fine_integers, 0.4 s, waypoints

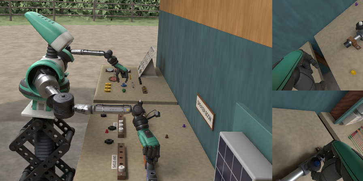R 568 -586 948, 0 1 -100, 51 -86 -1, 18, tips 12 24 124, 16 69 125, 6 45 63, -10 43 56, -22 42 51. L 448 447 1030, 1 0 -100, -100 1 -1, 23, tips 15 -20 124, 15 -73 125, 7 -43 74, -10 -40 66, -21 -39 60. Base. Camera 409 -1854 1632, 6 96 -28, 100 -5 4
56812,-58572,94789,-30227,-8345,17,1754,1201,2414,12411,1595,6868,12509,632,4466,6262,-1011,4304,5608,-2217,4154,5070,44755,44712,102970,-22095,22214,-45,2274,1462,-2027,12379,1487,-7286,12532,666,-4315,7422,-961,-4021,6594,-2098,-3908,5966,0,0,0

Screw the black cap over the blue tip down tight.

56899,-58503,94794,-30475,-7415,-38,264,2344,4716,11712,1745,4937,11919,632,4469,6253,-1024,4293,5588,-2171,4161,5100,44796,44714,102938,-22099,22216,-50,2305,1469,-1995,12383,1476,-7327,12531,661,-4334,7365,-966,-3949,6540,-2161,-3901,5909,19,-11,2
